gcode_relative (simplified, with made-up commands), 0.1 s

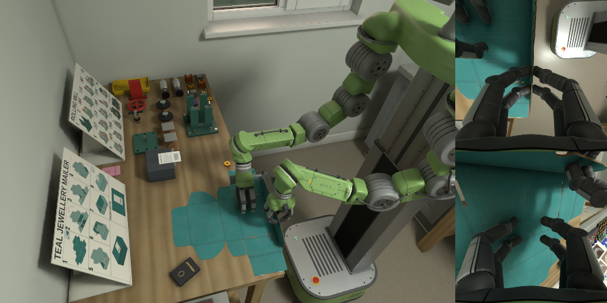R 543 -12 892, 4 57 -82, 6 82 57, 35, tips 19 -27 147, 18 24 147, -18 24 147, -18 -25 147. L 454 68 914, 0 0 -100, -100 6 0, 0, tips 18 7 144, 18 -5 143, -18 -5 143, -18 7 144. Base. Camera 822 594 1893, -21 -66 -72, -96 26 4

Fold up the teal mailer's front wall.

T1 G91 G1 X-1.9 Y-13.4 Z10.5 A0.0 B-2.5 C0.5 S56.8
T1 M100 (ring) 0.0 3.0 -0.3
T2 G91 G1 X-2.4 Y-0.9 Z1.0 A-0.1 B0.0 C1.0 S0.0
